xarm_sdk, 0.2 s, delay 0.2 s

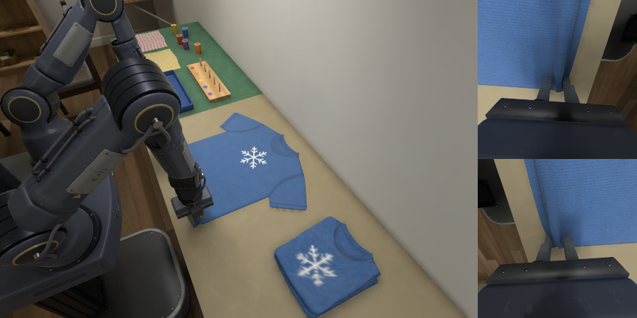R 372 -139 795, 0 0 -100, 100 1 0, 24. L 371 180 794, 0 0 -100, -100 0 0, 24. Base. Camera 327 -580 1559, 27 60 -75, 91 -42 -2
right.set_servo_cartesian([371.7, -138.5, 794.6, -179.9, 0.2, 90.4])
right.set_gripper_position(182)
left.set_servo_cartesian([371.2, 180.2, 794.5, 179.9, 0.0, -90.0])
left.set_gripper_position(185)
base.move(0.0, 0.0, 0.0)

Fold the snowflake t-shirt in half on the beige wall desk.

right.set_servo_cartesian([371.9, -139.1, 792.1, -179.9, 0.2, 90.4])
right.set_gripper_position(159)
left.set_servo_cartesian([371.3, 181.1, 792.9, 180.5, 0.0, -90.0])
left.set_gripper_position(161)
base.move(0.1, 0.1, 0.0)
